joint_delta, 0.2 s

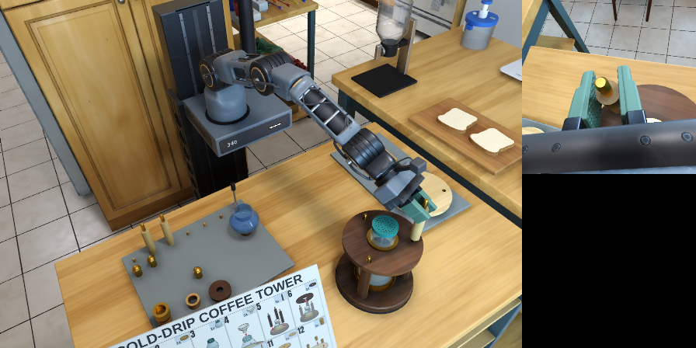R joints -5 62 41 33 21 142, 841 107 1136, 82 27 -50, 31 -95 0, 21. Torso joints 592. Base. Camera 1201 -455 1837, -65 32 -69, 50 86 -7

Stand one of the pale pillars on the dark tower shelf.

R500506507521489478480 B500500500
